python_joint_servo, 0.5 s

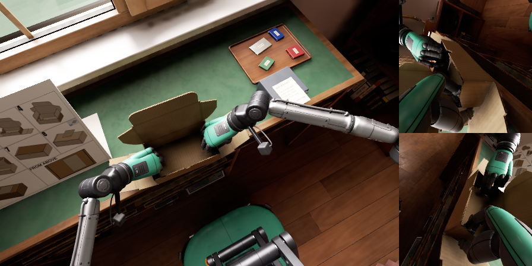R joints 39 39 -60 92 76 -53 -48, 436 -75 805, 4 0 -100, 15 99 0, 0, tips 17 45 121, 22 56 122, 8 57 120, -9 31 66, -28 74 109. L joints 22 35 -35 88 75 -56 -99, 488 129 801, 48 -10 -87, 22 98 1, 0, tips 15 -39 123, 22 -52 125, 7 -49 124, -10 -43 56, -22 -42 51. Torso joints 326. Base. Camera 256 43 1476, 34 -12 -93, -45 -89 -5
right.servo_j([0.684, 0.689, -1.053, 1.597, 1.326, -0.922, -0.841])
right.gripper.move(0.000)
right.move_thumb(0.017, 0.045, 0.121)
right.move_index(0.022, 0.056, 0.122)
right.move_middle(0.008, 0.057, 0.120)
right.move_ring(-0.009, 0.031, 0.066)
right.move_little(-0.028, 0.074, 0.109)
left.servo_j([0.390, 0.610, -0.604, 1.532, 1.317, -0.972, -1.728])
left.gripper.move(0.000)
left.move_thumb(0.015, -0.039, 0.123)
left.move_index(0.022, -0.052, 0.125)
left.move_middle(0.007, -0.049, 0.124)
left.move_ring(-0.010, -0.043, 0.056)
left.move_little(-0.022, -0.042, 0.051)
torso.move(0.326)
base.move(0.000, 0.000, 0.000)

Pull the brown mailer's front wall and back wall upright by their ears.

right.servo_j([0.721, 0.620, -1.043, 1.450, 1.451, -1.035, -0.897])
right.move_thumb(0.022, 0.076, 0.101)
right.move_index(0.020, 0.042, 0.115)
right.move_middle(0.005, 0.042, 0.111)
left.servo_j([0.399, 0.601, -0.609, 1.508, 1.320, -0.980, -1.733])
left.move_thumb(0.018, -0.069, 0.107)
left.move_index(0.020, -0.035, 0.117)
left.move_middle(0.005, -0.036, 0.117)
left.move_ring(-0.011, -0.042, 0.056)
left.move_little(-0.021, -0.041, 0.051)
